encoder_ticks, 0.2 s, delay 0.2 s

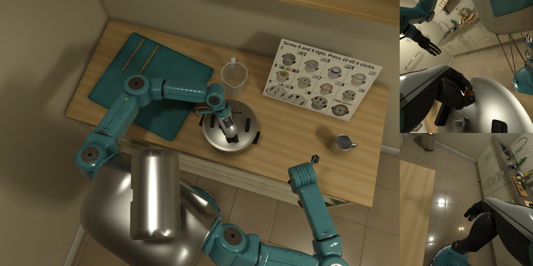R joints 56 75 -52 127 78 -115 163, 330 -382 237, 14 27 -95, -41 -86 -30, 66, tips 15 7 124, 21 88 125, 4 88 125. L joints 79 15 -87 82 106 -63 -54, 406 -47 185, 1 -1 -100, 41 91 0, 13, tips 16 -36 124, 24 -63 125, 6 -66 125. Torso joints 418. Base. Camera 60 -190 1395, 23 19 -95, 51 -86 -5
2690,2907,1455,3498,2938,735,3899,66,15,7,124,21,88,125,4,88,125,2951,2216,1055,2986,3255,1332,1429,13,16,-36,124,24,-63,125,6,-66,125,418,0,0,2048

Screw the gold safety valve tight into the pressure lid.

2690,2907,1455,3498,2938,735,3898,66,14,6,124,21,87,125,4,88,125,2951,2212,1057,2979,3258,1326,1421,0,18,-61,114,22,-49,121,6,-55,121,418,0,0,2048
